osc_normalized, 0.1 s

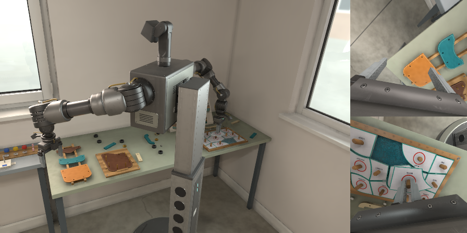R -123 -613 87, 0 0 -100, 16 99 0, 11. L 577 259 132, 0 0 -100, 0 -100 0, 110. Base. Camera -482 1143 970, 34 -85 -41, -92 -39 5

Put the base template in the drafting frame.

[-0.128, -0.048, -0.036, -0.004, 0.002, -0.078, 0.99, 0.000, 0.000, 0.000, 0.000, 0.000, 0.000, -1.00, 0.000, 0.000, 0.000]
